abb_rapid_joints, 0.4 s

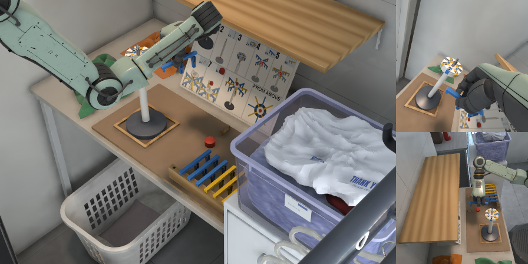R joints -6 25 87 46 -111 -78, 564 197 304, -3 10 -99, -22 97 10, 6, tips 20 44 149, 31 68 150, 7 69 149, -13 52 67. Torso joints 841. Camera 22 -1264 1437, 28 68 -68, 91 -41 -3
MoveAbsJ [-6.3,25.3,87.2,46.1,-110.6,-78.4], vmax, fine, tool0;
g_MoveTo 5.9;
Set_thumb [19.5,43.5,148.5];
Set_index [31.0,68.3,149.8];
Set_middle [7.0,68.8,149.3];
Set_ring [-13.4,52.2,66.9];
Set_torso [840.9];

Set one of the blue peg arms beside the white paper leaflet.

MoveAbsJ [-14.4,26.0,94.6,45.4,-108.7,-64.8], vmax, fine, tool0;
g_MoveTo 0.0;
Set_thumb [23.8,74.0,135.4];
Set_index [28.0,53.6,143.8];
Set_middle [7.2,55.3,143.0];
Set_ring [-13.4,52.3,66.8];
